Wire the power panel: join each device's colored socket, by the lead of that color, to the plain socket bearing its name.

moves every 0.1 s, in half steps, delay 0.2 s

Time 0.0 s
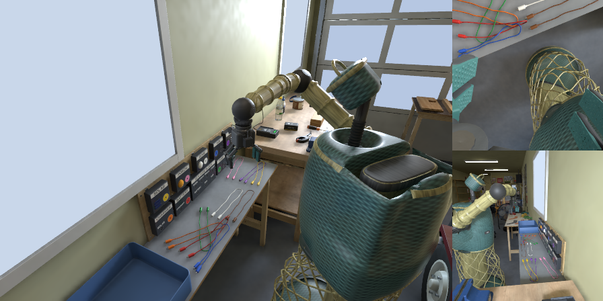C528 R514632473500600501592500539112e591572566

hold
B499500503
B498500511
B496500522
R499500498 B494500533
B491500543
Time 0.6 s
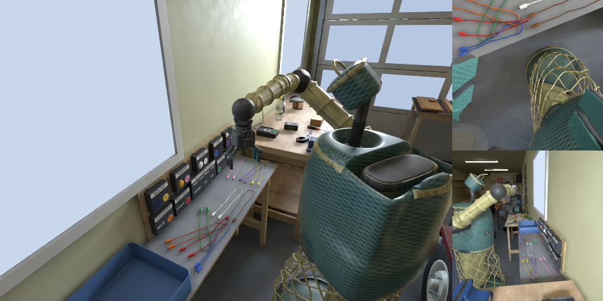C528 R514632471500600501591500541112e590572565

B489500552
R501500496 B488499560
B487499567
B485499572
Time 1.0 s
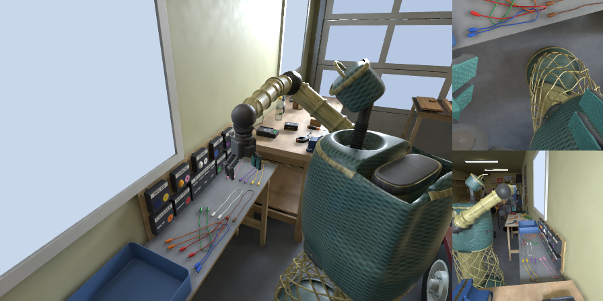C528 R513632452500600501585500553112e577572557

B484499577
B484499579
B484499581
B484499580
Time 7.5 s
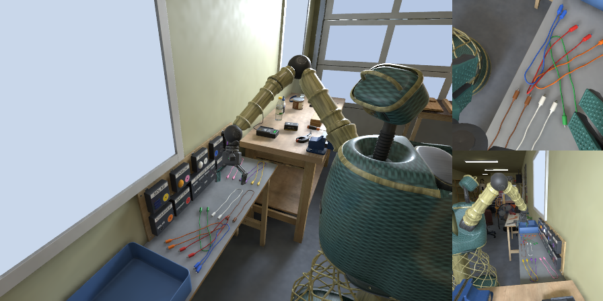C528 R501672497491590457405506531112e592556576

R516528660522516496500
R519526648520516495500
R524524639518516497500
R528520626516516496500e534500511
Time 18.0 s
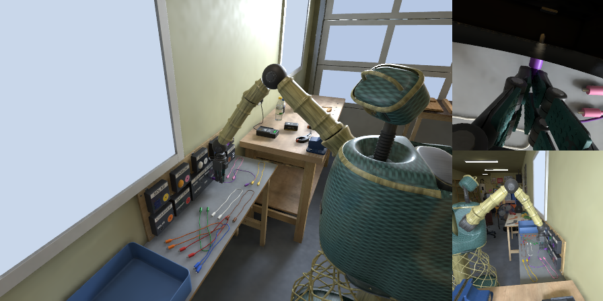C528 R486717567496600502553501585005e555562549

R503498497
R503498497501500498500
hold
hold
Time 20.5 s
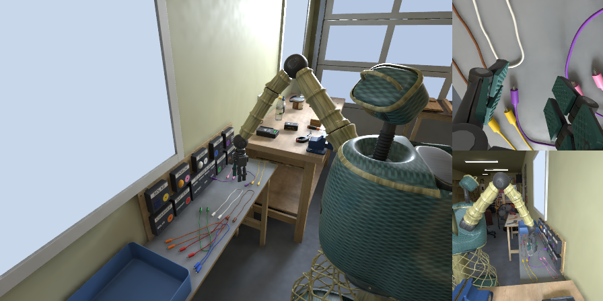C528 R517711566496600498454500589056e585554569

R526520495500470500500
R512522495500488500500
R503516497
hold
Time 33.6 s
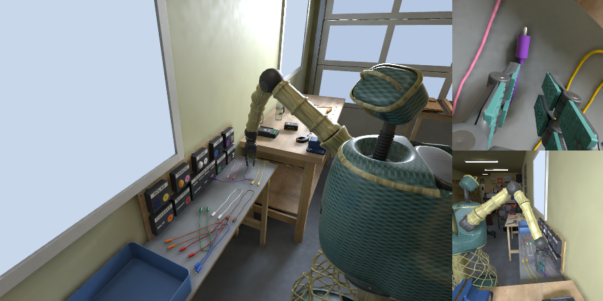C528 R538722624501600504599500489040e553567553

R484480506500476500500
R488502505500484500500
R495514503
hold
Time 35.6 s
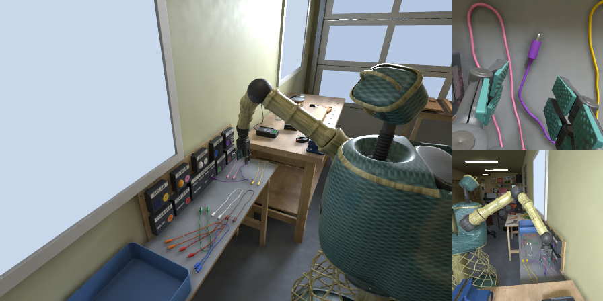C528 R526716625503600503574499433056e537576537

hold
hold
hold
R505508505500500500466
R509516511
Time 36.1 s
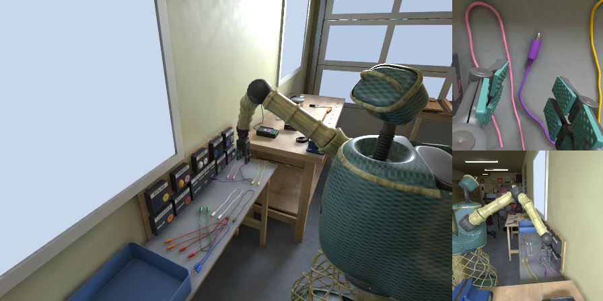C528 R526716625503600503574500433056e537576537

R510524515500502500500
R508526515
R509528513502502501500
R509528513
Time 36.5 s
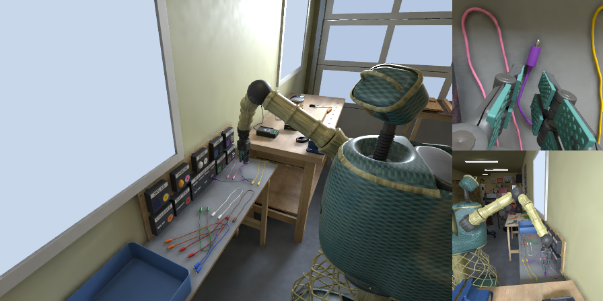C528 R527719627503600502574500432022e538578540

R506526508
R503520503
R502510499
R501506496
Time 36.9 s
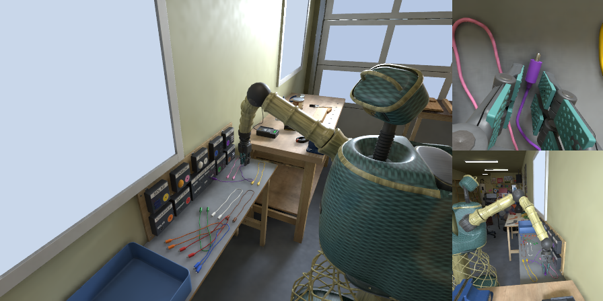C528 R529725630503600503573500432022e538582545

R494508492
R488506484
R483506479
R483506479499500498500
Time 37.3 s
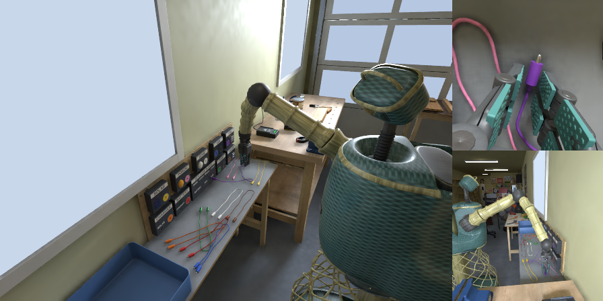C528 R529726630502600504573501431022e538582545

R490506485
hold
R497506495
hold
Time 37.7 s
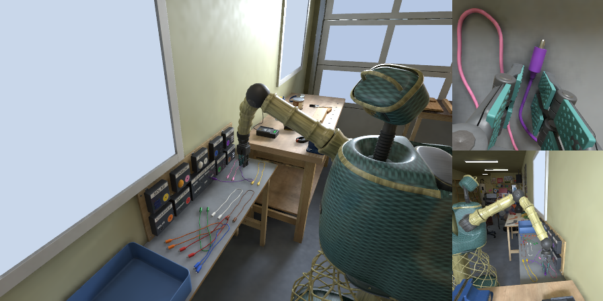C528 R526726627502600504572501431022e536582543

hold
R496506493
R496506493499498498500
R496510493
R497516495499498498478
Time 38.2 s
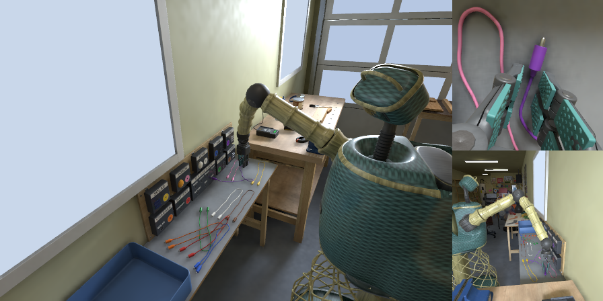C528 R526726626502600504572501431022e536582542

hold
hold
hold
hold
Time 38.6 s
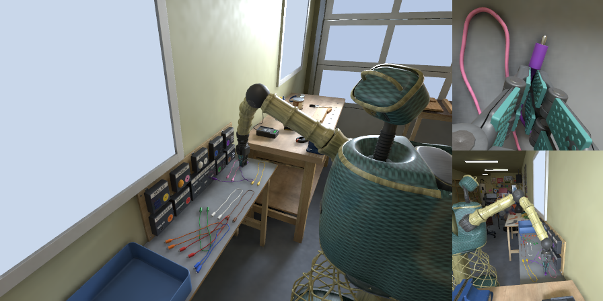C528 R525727627502600504573501431006e536583542

hold
R504500493
R510482488497494497500
R522452481499482498500e516456480
R532422474500470500500e534424474
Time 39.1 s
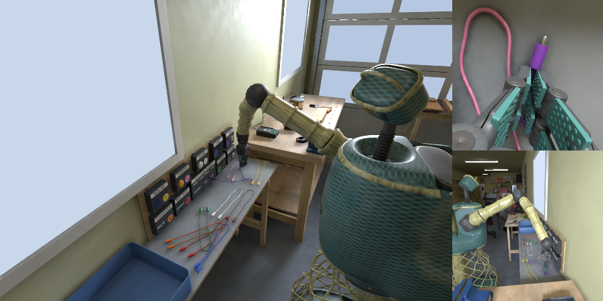C528 R526726626503600503573500432006e536582542

R547402463499458502500e555398474
R557396458500448500500e572390472
R559398460498442499500e583390471
R556400462498440499500
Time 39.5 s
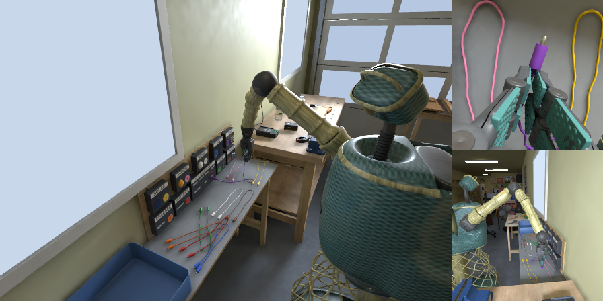C528 R534710620501600504588501452006e543567538

R549400466498440499500
R542404468499440498500
R533404472499440498500
R521408475498440499500
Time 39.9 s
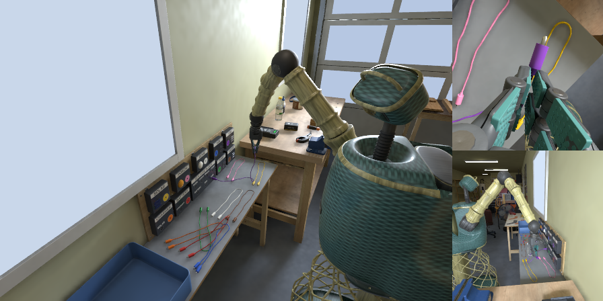C528 R545688612500600504600501494006e563545532

R500416479498440499500
R476434483500440500500
R444470491500440500500
R425504500498440499500
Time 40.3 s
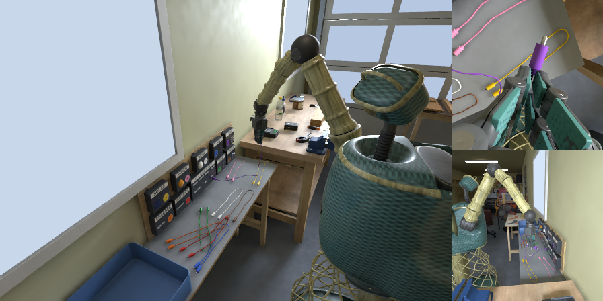C528 R548670607498600503593500538006e580531525

R413530507498440499500
R409540512499442502500e472536557
R413540515499450502500e466540555
R422534518501464502500e470540550
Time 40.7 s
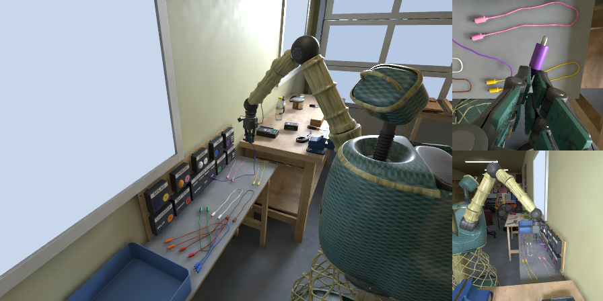C528 R532672607498600502567500574006e582532531

R445526518501480502500
R467516514
R486504506
R496500501500500500500
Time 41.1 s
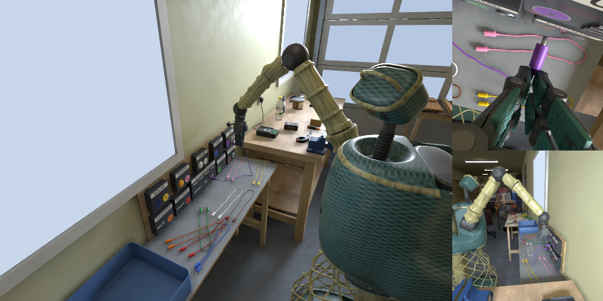C528 R517678611498600501548500588006e576540541

hold
hold
hold
R501498498
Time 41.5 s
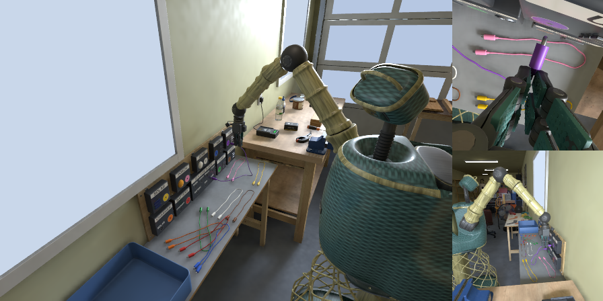C528 R516679612498600501547500588006e574541542

R496498499
R491500502500496500500
R488502505
R488502507
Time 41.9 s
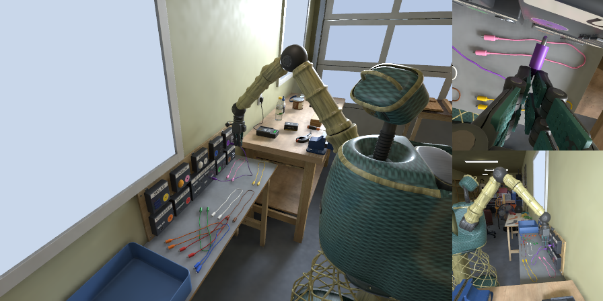C528 R516679612498600501547500588006e574541542

R490500508
R490498506
R491498504
R490498506
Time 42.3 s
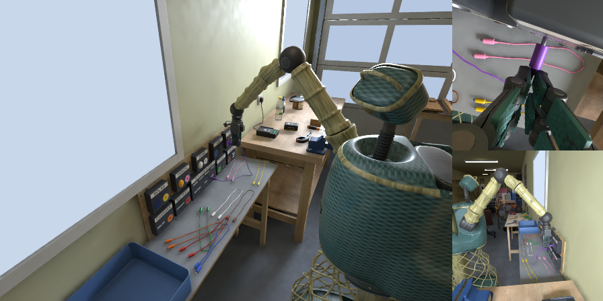C528 R513679613498600501546500589006e573543543

R490498506
R493498504502500501500
hold
hold
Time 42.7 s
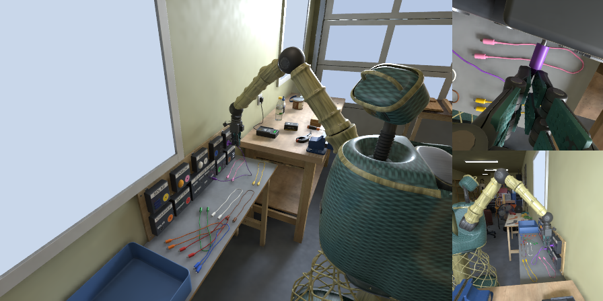C528 R513679614499600500546500589006e572544544

R488498507503500505500
R483498510
R480498511505500505500
R478498511504500507500
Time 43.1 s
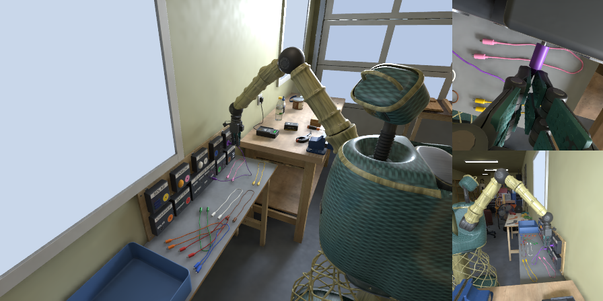C528 R513679614499600501546500589006e572544544

hold
hold
R495498503501502502500
R502498499500502500500
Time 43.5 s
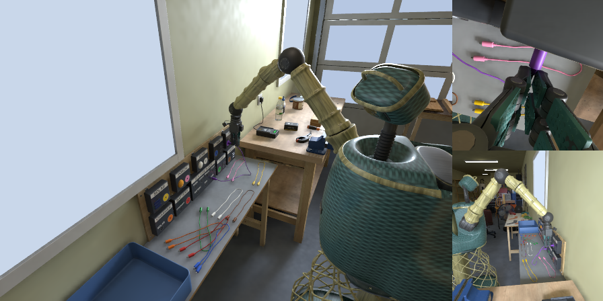C528 R512679614498600501545500589006e572544544

R504498499
R502498499500500500500
hold
hold
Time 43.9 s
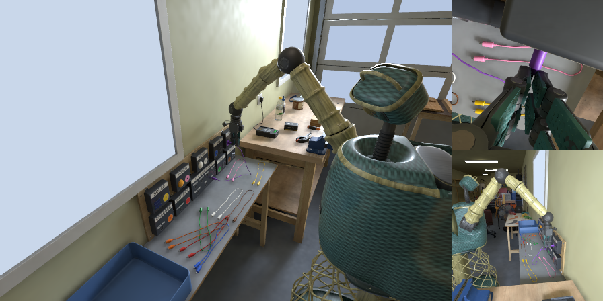C528 R512679614498600501546500589006e572544544

R501498498500500500510
R500498500
hold
R498500499
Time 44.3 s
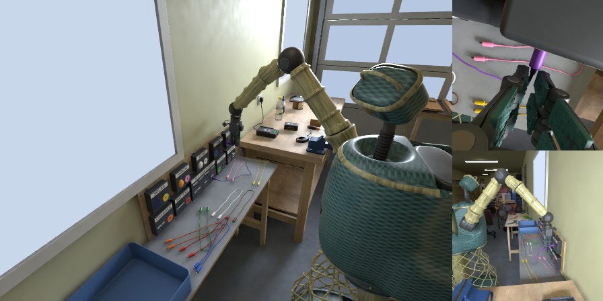C528 R512679614498600501546500589016e572544544

hold
hold
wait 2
R507490491
R514482479500498500500
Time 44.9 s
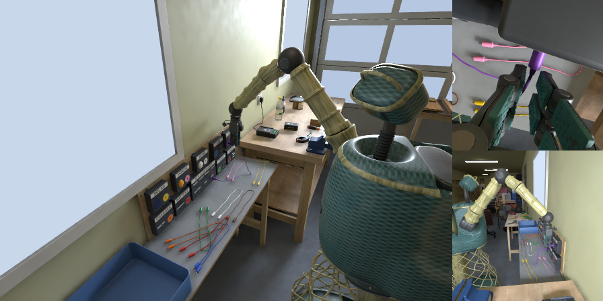C528 R512679614498600501546500589016e572544544

R520482451500490500500
R521492425500482500540
R516512403500474500500
R510526395500466500500
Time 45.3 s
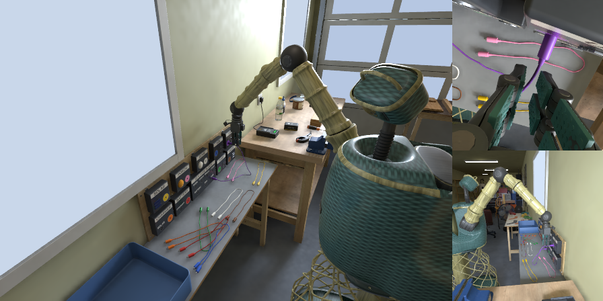C528 R514676610498600500543501590016e575540541

R507536392500460500500
R504536395500458500500
R504536395500454500500
R502536397498452499500
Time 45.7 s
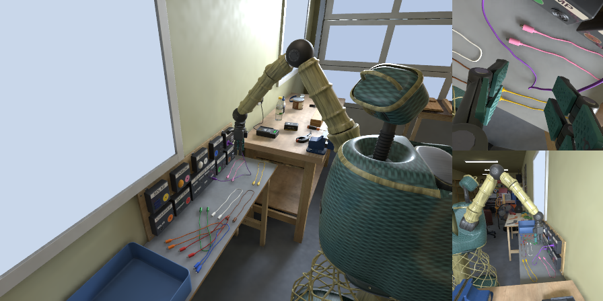C528 R517681588497600501521500598056e578535534

R500536401498452501500
R499536400498450501500
R497536399498450501500e483506485
R493536398499450502500e476508481
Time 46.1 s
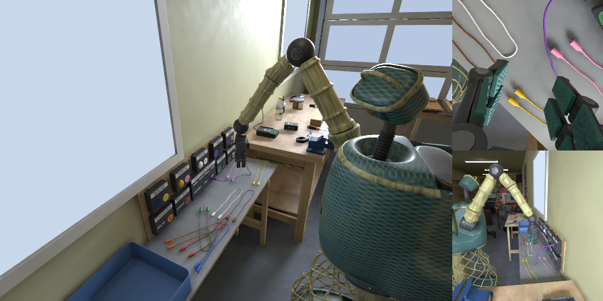C528 R517689566497600500486500599056e578534532

R491536396500450500500
R489536395498452499500
R489536395498454501500
R488538393498456501500
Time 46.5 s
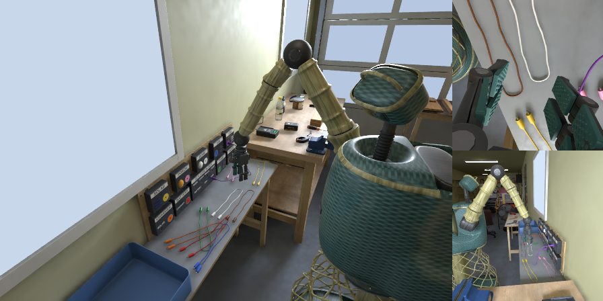C528 R515697544497600499450499587056e573535527

R487538389498458501500
R487538391498462501500
R490540402498470499500
R493542419498478499500
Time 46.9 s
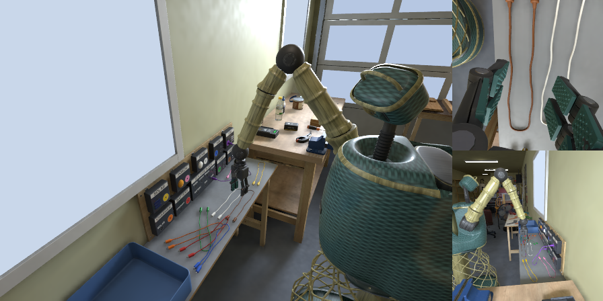C528 R513706521498600498425500566056e564539520

R495536449498486501500
R497528474
R500514492
R501504498500500500500
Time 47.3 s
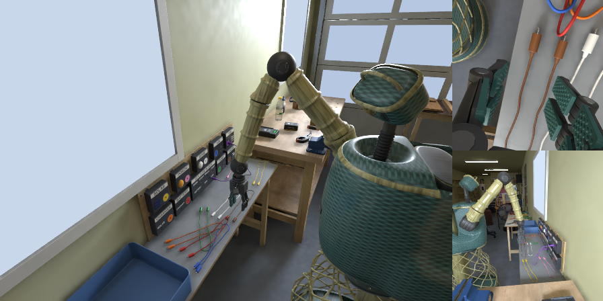C528 R511714504498600497414500551056e554545511

hold
hold
hold
hold
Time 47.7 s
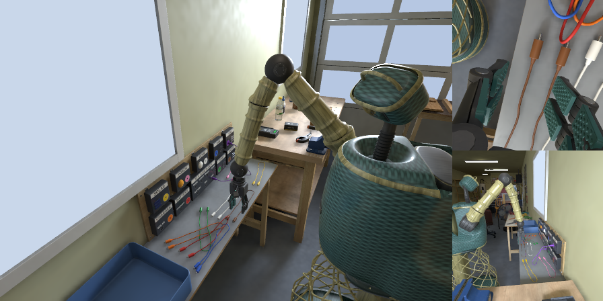C528 R511716503498600497414500550056e552546510

R501500502
hold
hold
hold
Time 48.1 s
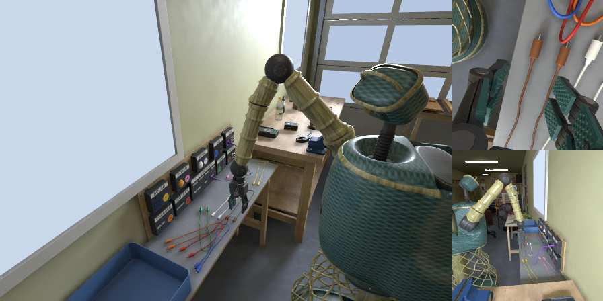C528 R511716503498600497414500550056e553546511

R499516498500500500462
R497532497
R497542497500498500500
R498538499
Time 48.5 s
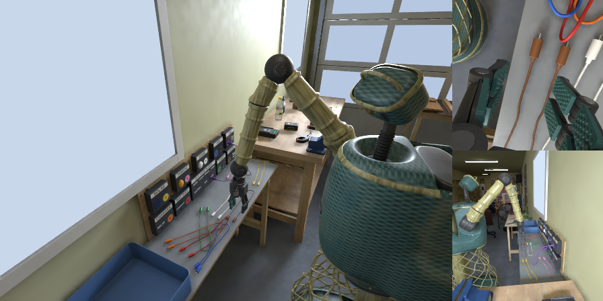C528 R511717503498600497414500550053e552547511

R501530498
R501522498
R498516499
R498510499
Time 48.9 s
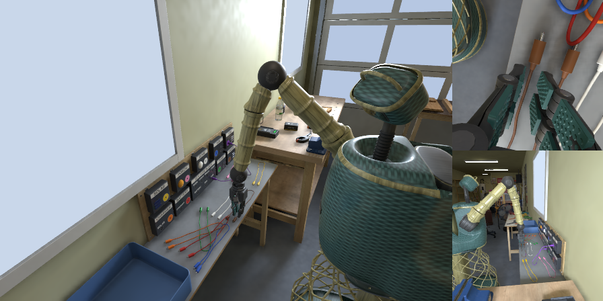C528 R510725503498600496413500550018e545553510

R501506498
R501506498500500500482
hold
R501506498498500499500
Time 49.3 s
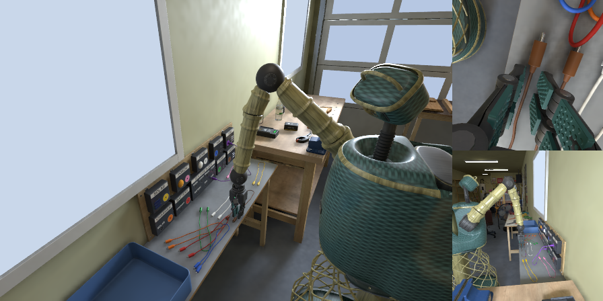C528 R510727503498600497413500550018e544555509

R502504499
hold
hold
hold
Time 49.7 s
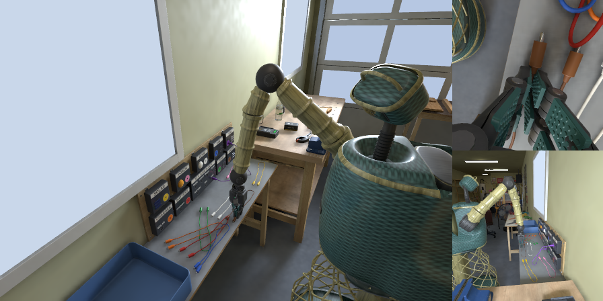C528 R510728503498600497413500550005e543555509

hold
R500490500
R497476503
R483456516500508500500
R469444529500520500500
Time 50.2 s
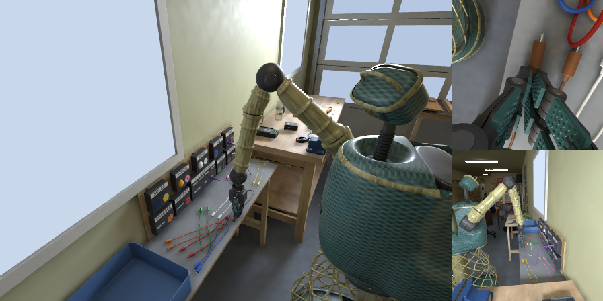C528 R510726503498600497413500550005e544554510

R455446542500536500500
R447456550500552500500
R443468551501560498500
R443476549502564499500e492500475
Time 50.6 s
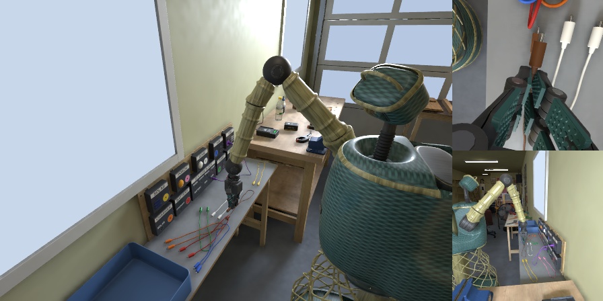C528 R503716510497600497425500566005e551548513

R447482543502564501500e486504467
R450482544502564501500
R459482551501564498500
R472482557500566500500
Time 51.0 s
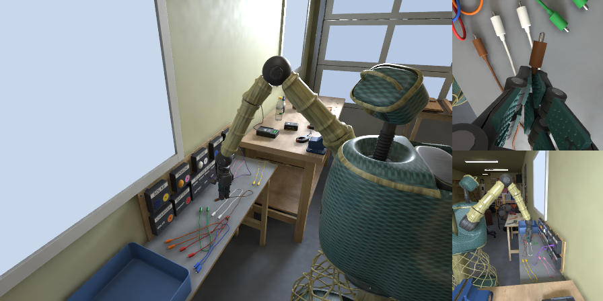C528 R491710520497600498463500593005e550548511

R497484557502564501500
R518482561502564499500
R525480569502564499500
R519480576500560500500
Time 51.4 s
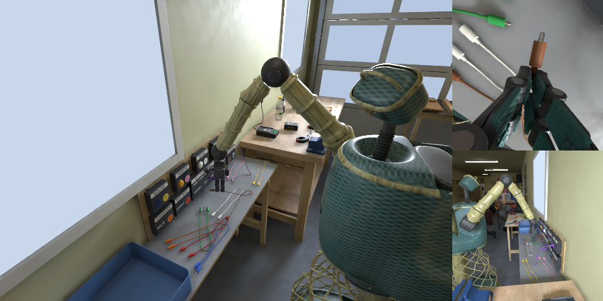C528 R487707533497600500511500599005e549549507

R498484574500550500500
R479490563501538498500
R472498542502522499500
R475504522
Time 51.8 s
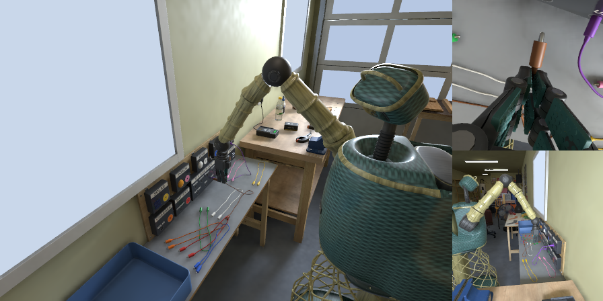C528 R489703548497600501550501587005e549548507

R487502509
hold
hold
hold
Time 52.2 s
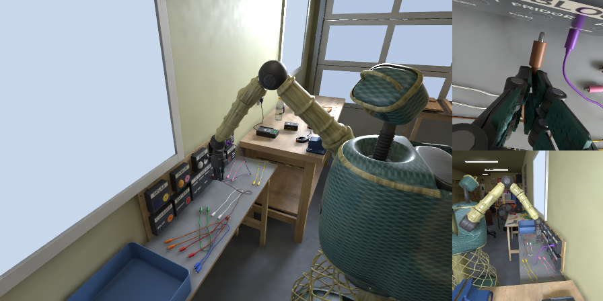C528 R485703553498600502555500583005e546551507

hold
hold
R501500498
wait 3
R496500499
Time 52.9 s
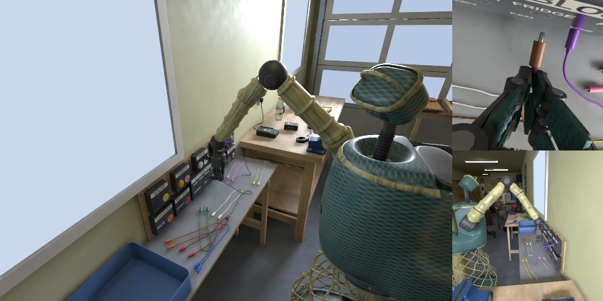C528 R485703552497600502555500584005e546551507

R490498497
R490498497
R490498499
R491498504
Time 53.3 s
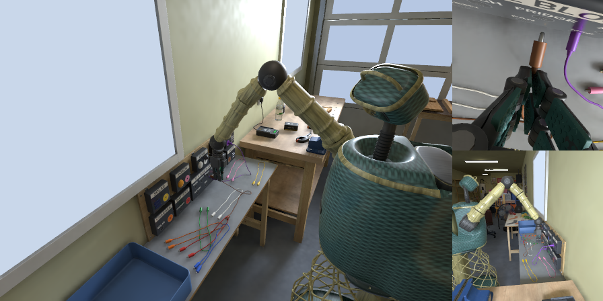C528 R484703552498600502555500584005e546552507

R488500505
R488500505
R488500505e494508500
R488498505e494506500
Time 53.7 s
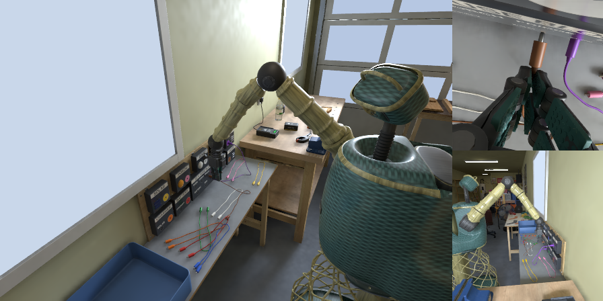C528 R482703553498600502555500584005e545553507

R488500505499500502500e496506501
R488500505
R488500507501500504500
R485498508503500505500
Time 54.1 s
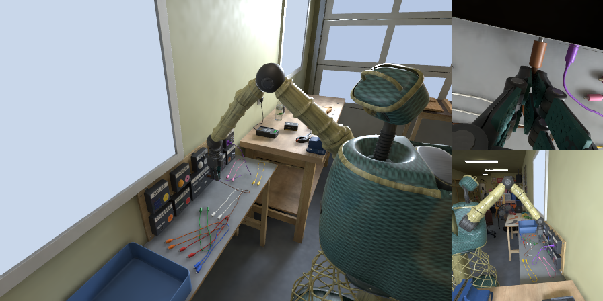C528 R480703554498600501555500584005e544554507

R486498506505500505500
R488498507
hold
hold
